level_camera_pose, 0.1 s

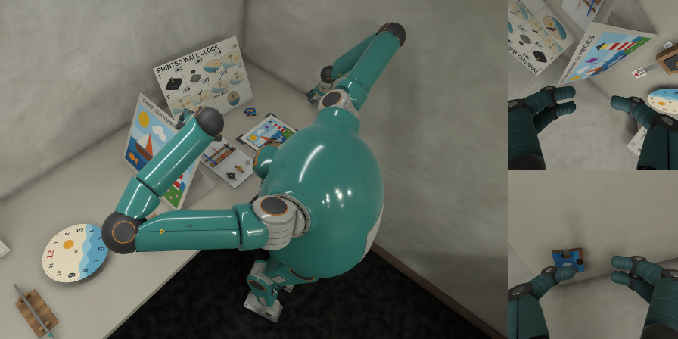R 383 1046 1187, 6 97 23, -66 -14 74, 46, tips 0 -32 130, 12 31 131, -12 31 131. L -169 727 662, -43 76 49, -17 46 -87, 45, tips 0 31 130, 12 -31 131, -12 -31 131. Base. Camera 1077, 6 80 60, 100 -7 0
R596762547506597523434486574046t500500500i500500500m500500500 L458682416457576549483546413045t500500500i500500500m500500500 B500500500

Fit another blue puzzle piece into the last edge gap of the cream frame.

hold
